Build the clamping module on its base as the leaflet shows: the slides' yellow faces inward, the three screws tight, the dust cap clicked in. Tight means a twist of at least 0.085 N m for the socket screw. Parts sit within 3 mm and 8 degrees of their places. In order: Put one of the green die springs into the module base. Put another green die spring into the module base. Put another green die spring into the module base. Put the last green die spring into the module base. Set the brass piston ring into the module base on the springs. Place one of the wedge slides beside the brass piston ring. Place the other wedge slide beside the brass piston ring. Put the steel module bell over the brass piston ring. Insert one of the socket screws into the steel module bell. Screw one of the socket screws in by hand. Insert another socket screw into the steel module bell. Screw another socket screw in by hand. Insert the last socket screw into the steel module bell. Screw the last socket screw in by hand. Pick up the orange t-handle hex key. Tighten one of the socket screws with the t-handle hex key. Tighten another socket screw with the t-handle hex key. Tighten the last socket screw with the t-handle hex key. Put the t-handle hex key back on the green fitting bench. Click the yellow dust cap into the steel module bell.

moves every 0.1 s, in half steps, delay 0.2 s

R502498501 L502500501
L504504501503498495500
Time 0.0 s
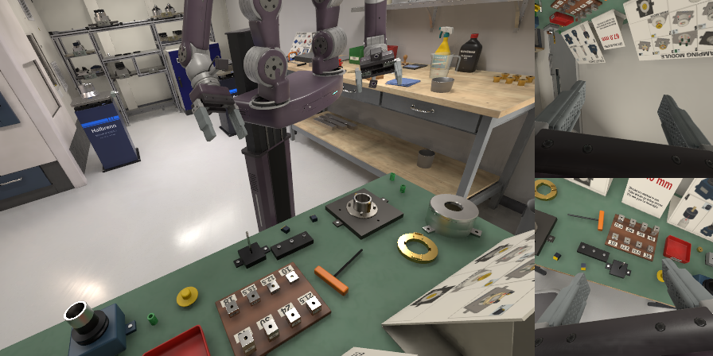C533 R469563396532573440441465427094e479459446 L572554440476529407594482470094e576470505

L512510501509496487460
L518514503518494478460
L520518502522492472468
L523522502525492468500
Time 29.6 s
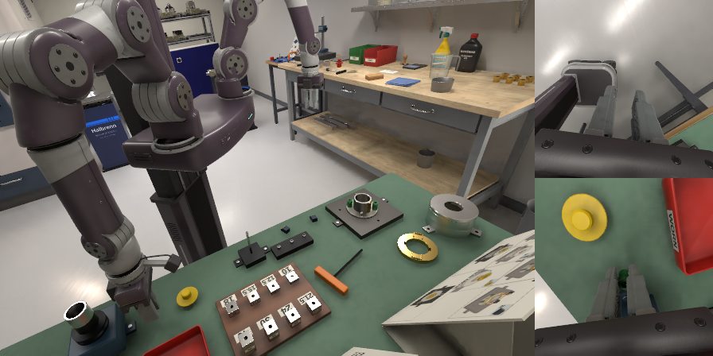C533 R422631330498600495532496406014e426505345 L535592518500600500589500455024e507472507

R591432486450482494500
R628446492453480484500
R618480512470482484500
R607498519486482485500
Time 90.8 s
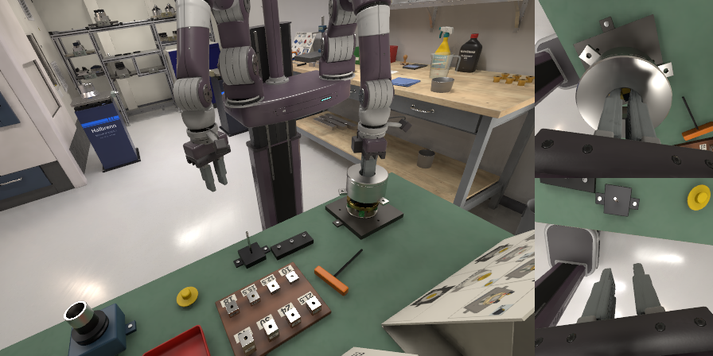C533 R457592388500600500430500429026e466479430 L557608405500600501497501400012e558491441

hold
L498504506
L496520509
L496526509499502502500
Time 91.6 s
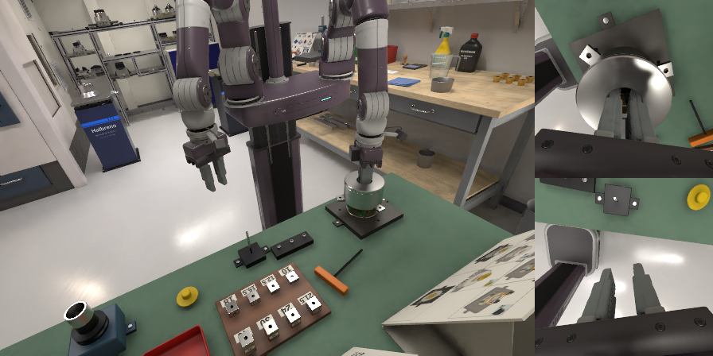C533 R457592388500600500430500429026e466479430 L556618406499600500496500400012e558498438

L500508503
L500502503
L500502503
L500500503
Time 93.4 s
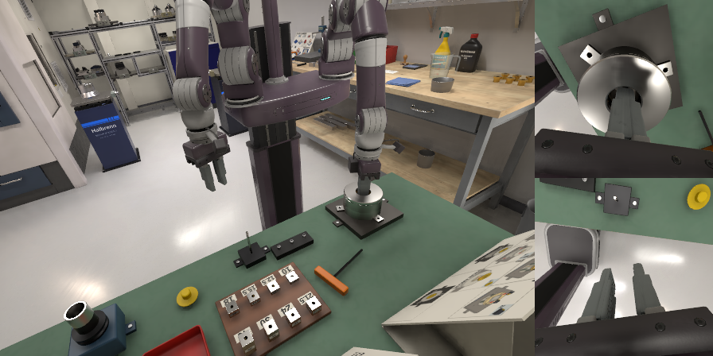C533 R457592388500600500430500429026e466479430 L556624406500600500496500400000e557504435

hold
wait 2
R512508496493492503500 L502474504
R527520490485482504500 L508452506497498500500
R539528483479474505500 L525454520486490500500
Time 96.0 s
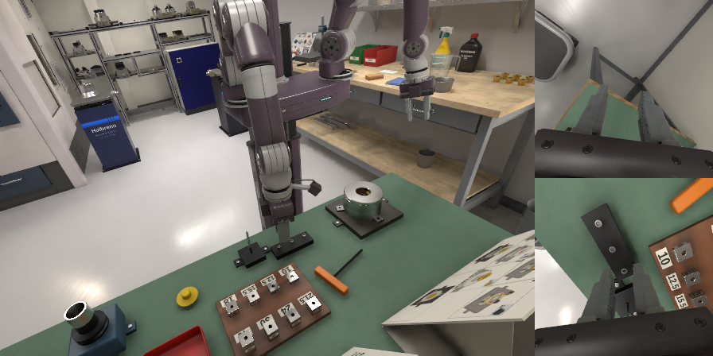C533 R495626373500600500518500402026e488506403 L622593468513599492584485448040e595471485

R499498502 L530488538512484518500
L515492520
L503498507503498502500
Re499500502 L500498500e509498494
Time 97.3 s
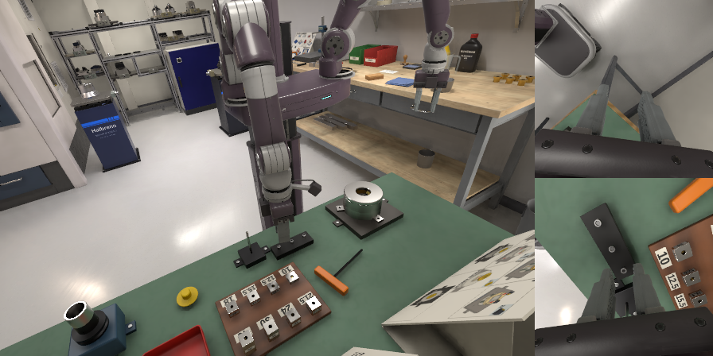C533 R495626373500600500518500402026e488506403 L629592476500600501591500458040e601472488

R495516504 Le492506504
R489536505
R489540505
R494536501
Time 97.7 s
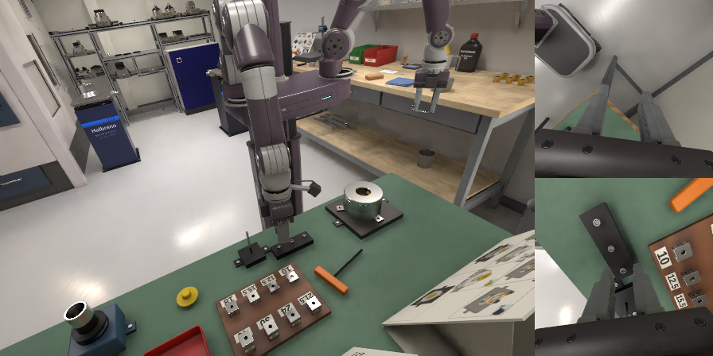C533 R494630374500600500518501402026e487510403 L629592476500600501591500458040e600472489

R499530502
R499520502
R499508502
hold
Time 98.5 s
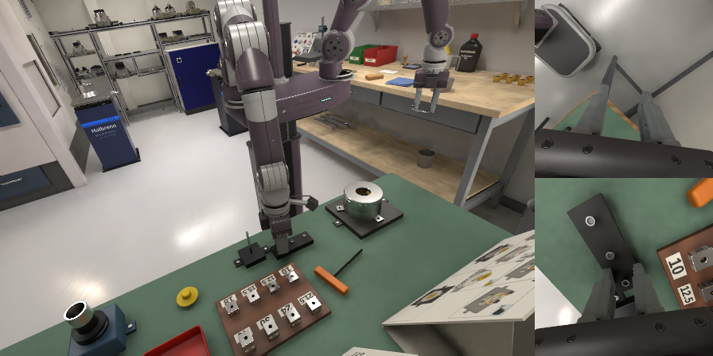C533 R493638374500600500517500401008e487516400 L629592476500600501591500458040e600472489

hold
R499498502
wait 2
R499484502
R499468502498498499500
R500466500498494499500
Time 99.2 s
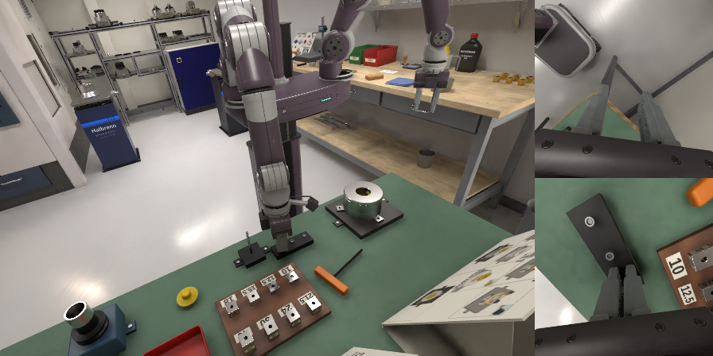C533 R494636374500600500517500401008e487515401 L629592476500600501591500458040e600472489

R503472500498488499500
R511472498493470500500
R517472497488450499500
R520472497487440501500
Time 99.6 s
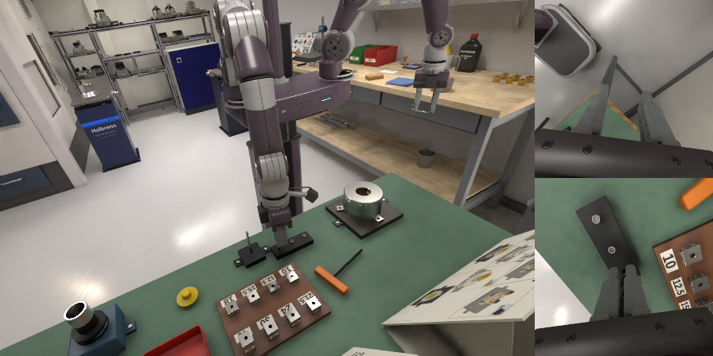C533 R494630373501600498525498403008e488509403 L629592476500600501591500458040e600472489

R521470495486438502500
R522470496485436504500
R524474497483436503500
R527478497482438505500
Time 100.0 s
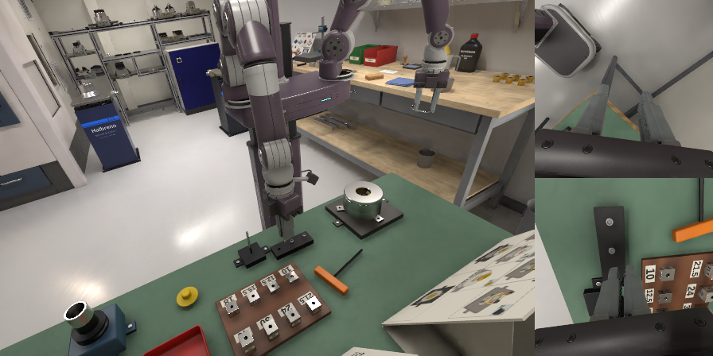C533 R500623372503599487571488430008e490503408 L629592476500600501591500458040e600472489

R528482495483438507500
R532486496483438507500
R536490498483438507500e515496506
R536494501481438509500e521494495 Le500500500
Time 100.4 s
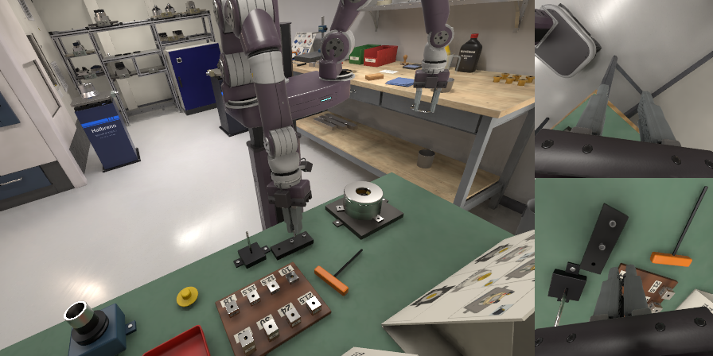C533 R505620371507597477594486468008e492500411 L629592476500600501591500458040e600472489

R536498501480438511500e523498494
R537498499481438513500e520504502
R540498502484438513500e520506507
R547496506487436515500e521504508
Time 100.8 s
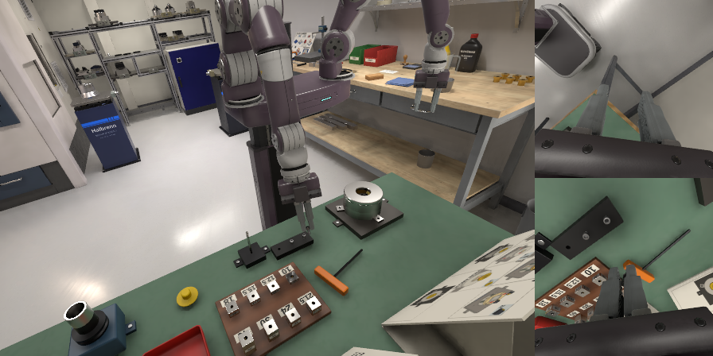C533 R515619370514594468597494523008e497499411 L629592476500600501591500458040e600472489

R548496509489434516500e526504508
R542498510489434519500e523504506
R536500508489434519500e519504504
R533500509489434519500e519504504
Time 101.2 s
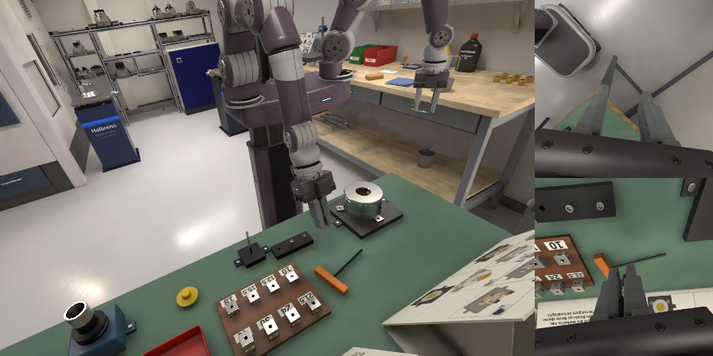C533 R525619372518593467573510567008e502500413 L629592476500600501591500458040e600472489

R533498509488436521500
R534498511486436520500
R534498511487434518500
R530498509487434518500
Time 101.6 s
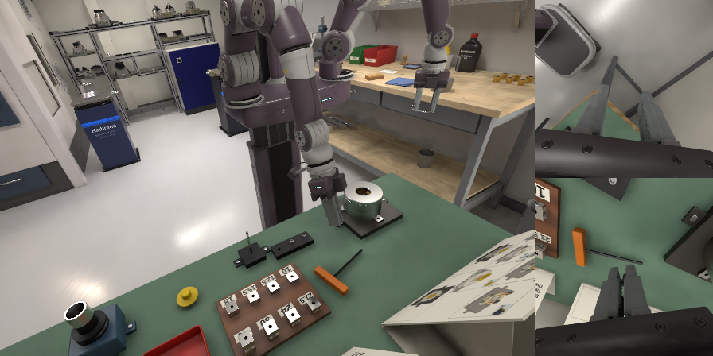C533 R533619374520593468529525592008e506501414 L629592476500600501591500458040e600472489

R530498509487436518500
R542498517489440516500
R554498523491442516500
R544498524495442518500e519510518 Le501500498
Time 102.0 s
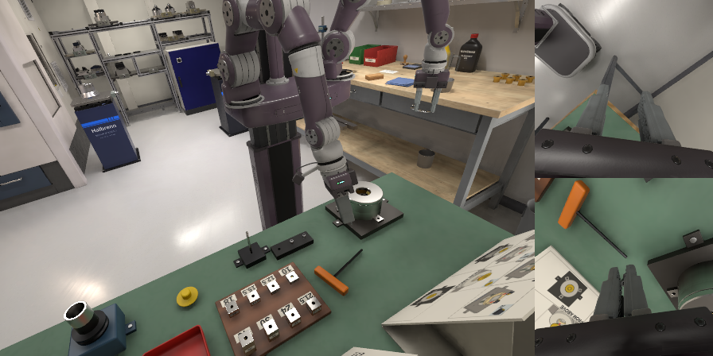C533 R541619376523593471478534591008e510502416 L629592476500600501591500458040e600472489

R529498521497440522500e514508512
R523498519499440522500e518504503
R523500519501438520500e520504499
R526500518501438520500
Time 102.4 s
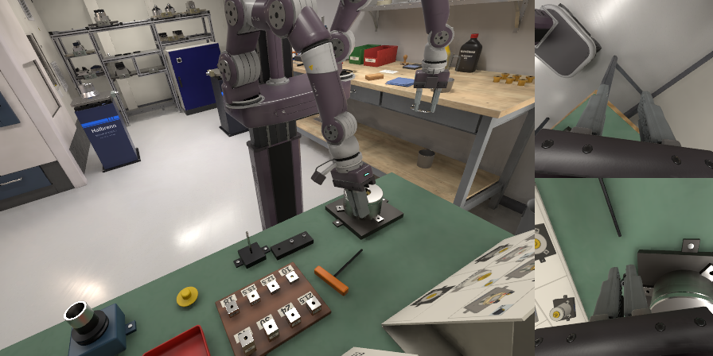C533 R549619380519596478434529570008e514504419 L629592476500600501591500458040e600472489

R528500520501438520500
R528500520502438518500
R526500518503436517500
R523500516504436515500
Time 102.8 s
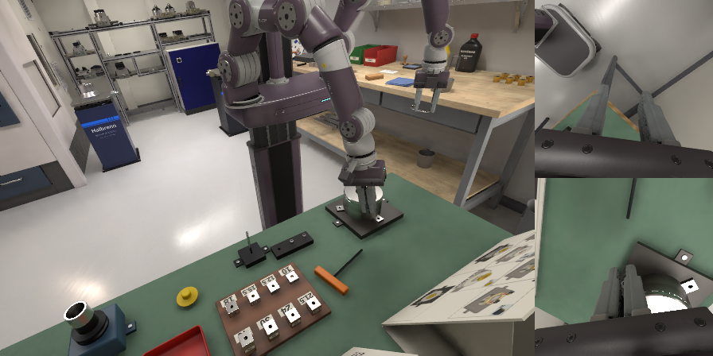C533 R555619384513598487406516530008e519505420 L629592476500600501591500458040e600472489

R522500518507438515500 L497498500
R522500518507438515500
R525502517506438512500
R523506516504450508500
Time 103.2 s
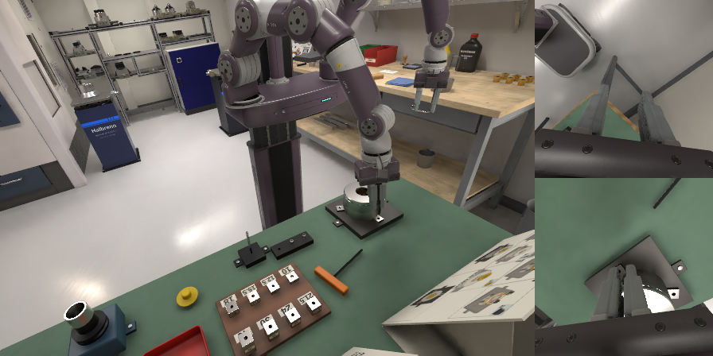C533 R561620388504600496402504481008e524509420 L629592476500600501591500458040e600472489

R515510513504464505500
R507506507503480502500
R500500503
hold
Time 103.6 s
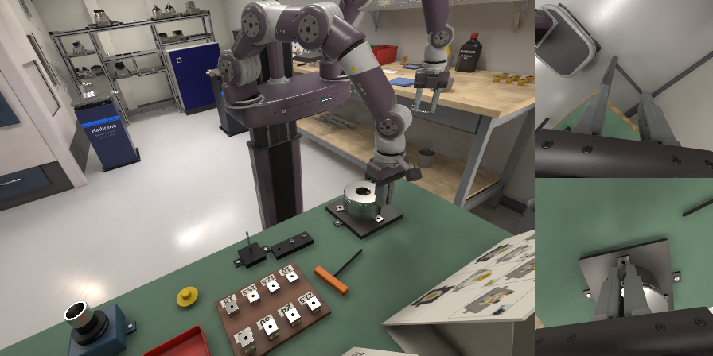C533 R565621391500600500411500454008e528513420 L629592476500600501591500458040e600472489

hold
hold
hold
R497516500
R497534500497500500500
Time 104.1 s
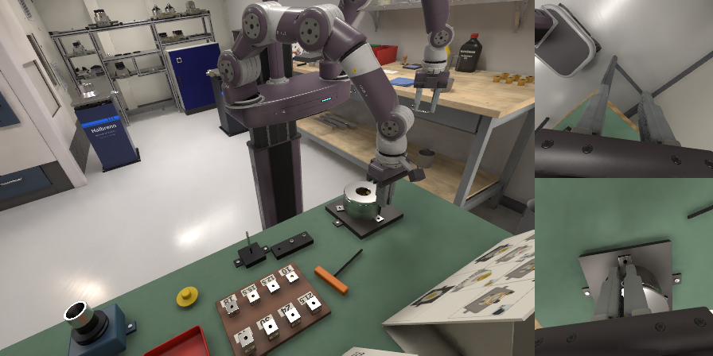C533 R565621391500600501411500454008e528513420 L629592476500600501591500458040e600472489

R496540499
R497538500
R497530500
R497520500
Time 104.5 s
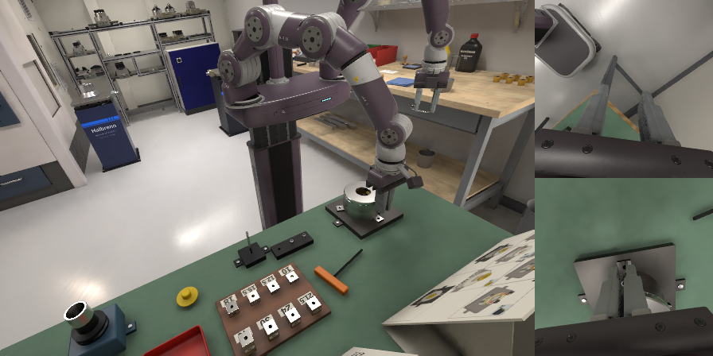C533 R565630390500600500411499454008e529520419 L629592476500600501591500458040e600472489

R497512500
R496512502
R496514502
R496520502
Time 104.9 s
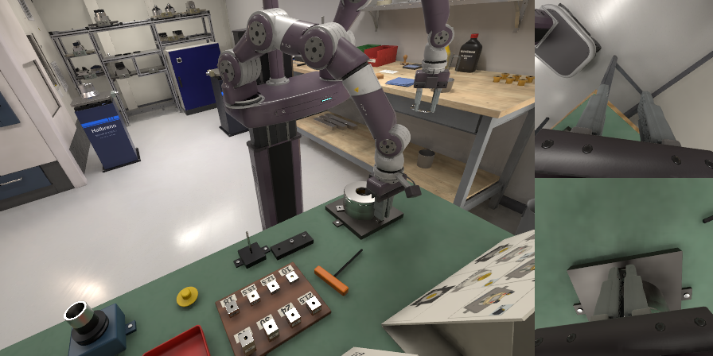C533 R565633390500600499411500454008e530522419 L629591476500600500591500458040e600472489

hold
hold
hold
R498510499
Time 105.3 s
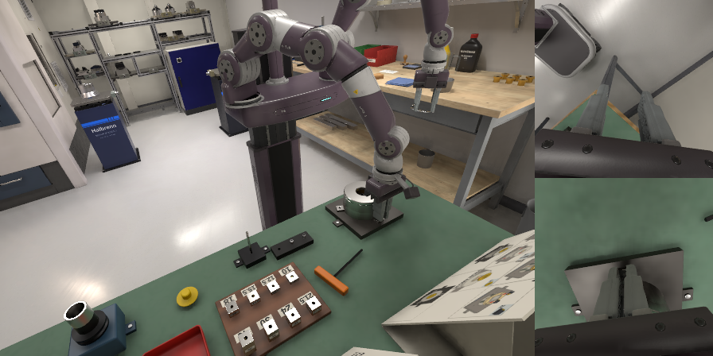C533 R565634391500600500411499454008e530523418 L629592476500600500591500458040e600472489

hold
R498504499
R498500499
R500500497
R501500496
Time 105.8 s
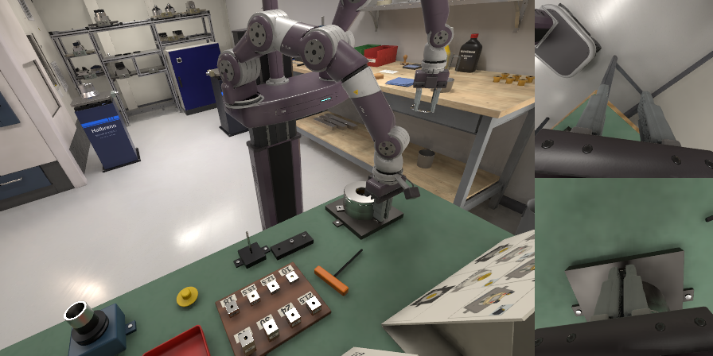C533 R565634391500600500411500454008e530523419 L629592476500600500591500458040e600472489

hold
R501500498
R500500500
R500500503
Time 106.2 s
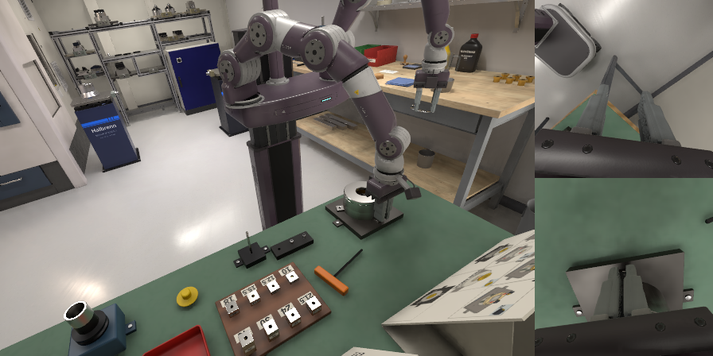C533 R565634390500600500411500454008e530523418 L629592476500600501591500458040e600472489

R498500506
R495502507
R492502504
R490500503
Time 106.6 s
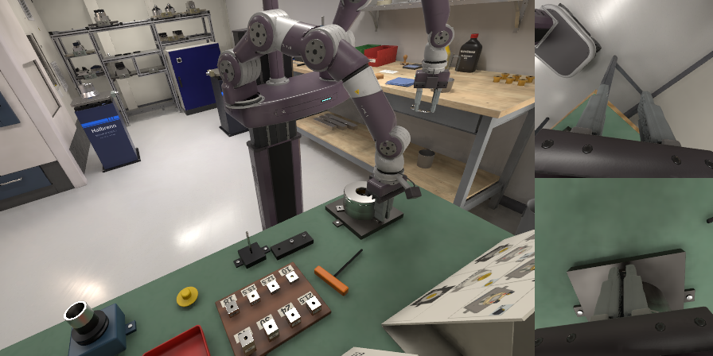C533 R565634391500600499411500454008e530523419 L629592476500600501591500458040e600472489

R491500499
R495500497
R498498496
R499498494
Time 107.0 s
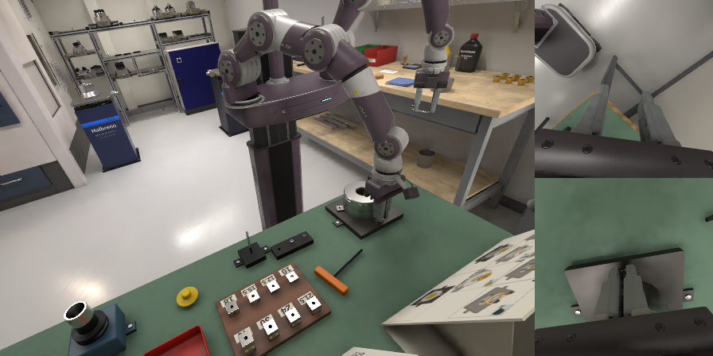C533 R565634391500600500411500454008e530523419 L629592476500600501591500459040e600472489

R500500497
R500500500
R500500500
R500502500
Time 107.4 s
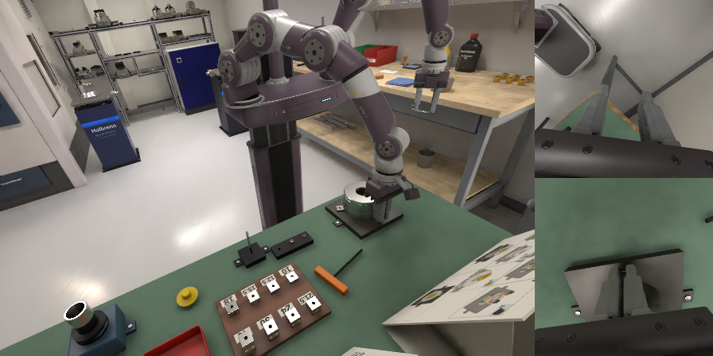C533 R565635391500600500411500454008e530523418 L629592476500600501591500458040e600472489

hold
hold
hold
R497498500500500500515
R497498500500500500509
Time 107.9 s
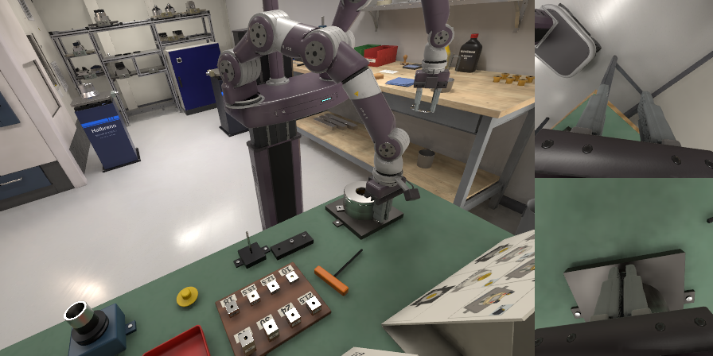C533 R565635391500600500411500454008e530524418 L629592476500600501591500458040e600472489

hold
R499498502
R498500499
R500502493
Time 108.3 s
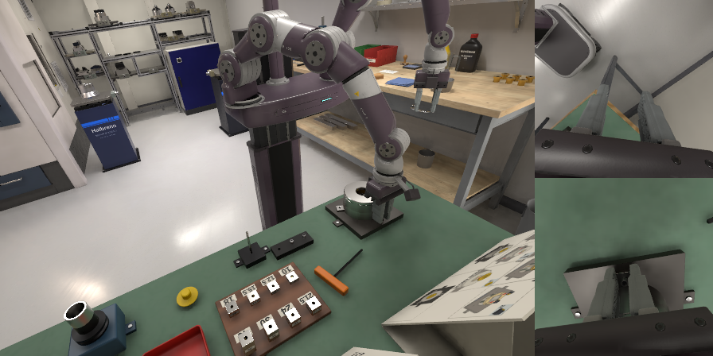C533 R565635390500600500411499454017e530524418 L629592476500600501591500458040e600472489

R505502486500506500500
R507500483500516500500
R506500485498532499500
R508498486500550497500
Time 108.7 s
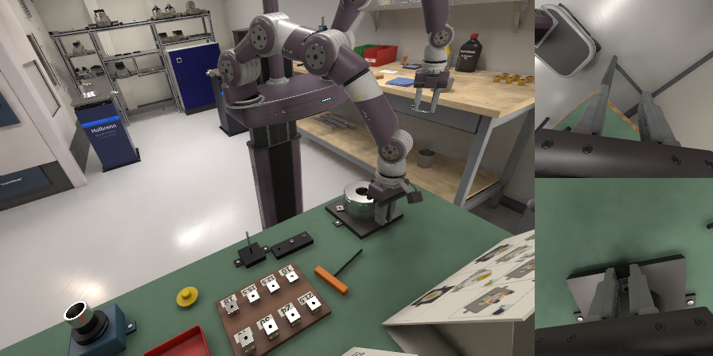C533 R566636388499600500409499459017e530526417 L629592476500600501591500458040e600472489

R506498492501562498500
R504498498500566500500
R503498502500568500483
R504498505498568499500
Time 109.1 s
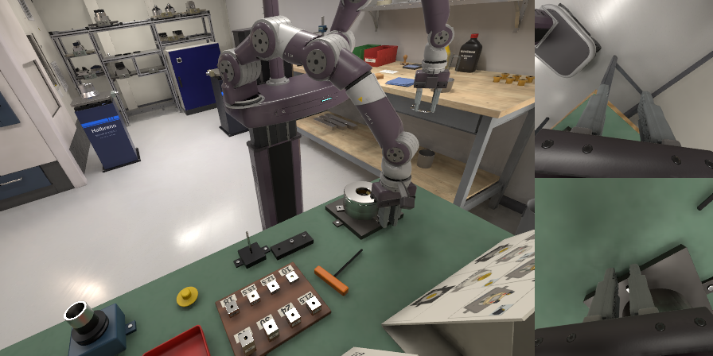C533 R568636386499600500400499509017e531528416 L629592476500600501591500458040e600472489

R501498508498568499500
R500498510501568498500
R500498510501568498500
R498498510500566500500
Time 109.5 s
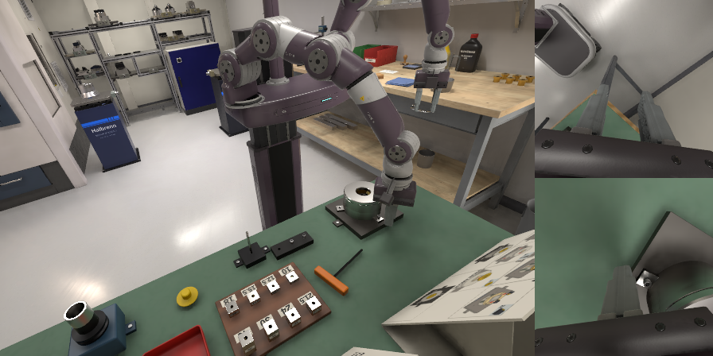C533 R569636387500600500415500553000e531528417 L629592476500600501591500458040e600472489

R496498509500560500500
R496498509501550498500
R497498508501534498500
R497498505500516500500
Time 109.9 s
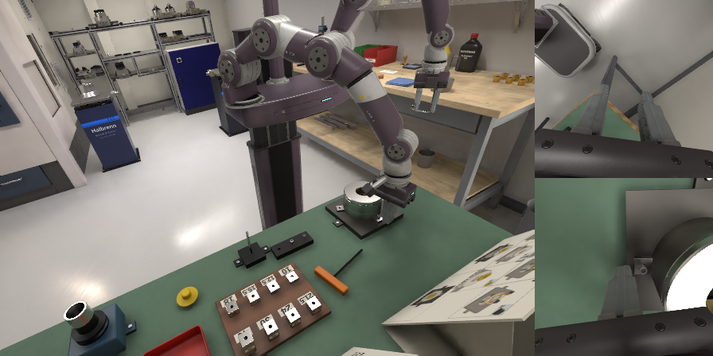C533 R569636389500600500448500585000e532527418 L629592476500600501591500458040e600472489

hold
hold
R494498508
R489498512
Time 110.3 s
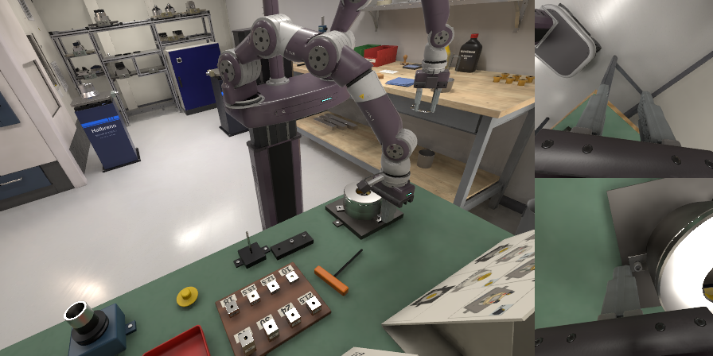C533 R569636390500600500454500589000e532527418 L629592476500600501591500458040e600472489

R481498506
R473500496
R466500493
R465498490
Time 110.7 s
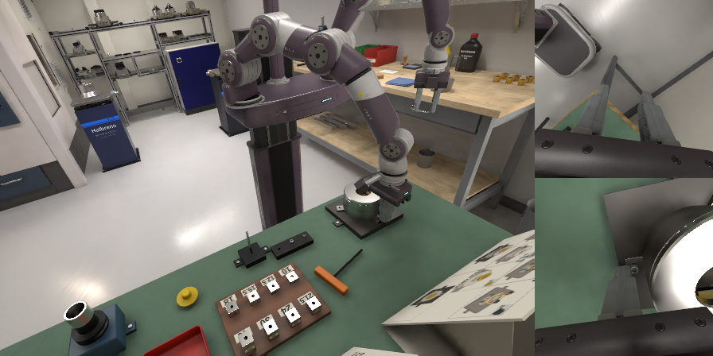C533 R567636390500600499454501589000e531525418 L629592476500600501591500459040e600472489

R480498491
R499498494
R522498503
R536498515
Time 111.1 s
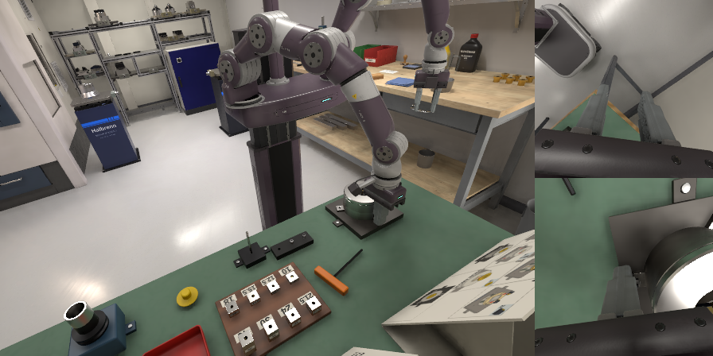C533 R564635387500600500454500589000e529525417 L629591476500600501591500458040e600472489

R522498521
R499500516
R482498505
R472498495
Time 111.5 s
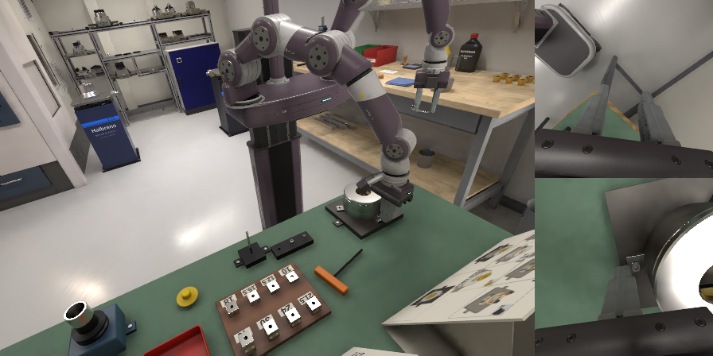C533 R568636391500600499454500589000e532526419 L629592476500600501591500458040e600472489

R464498492
R467498491
R481498492
R500498493
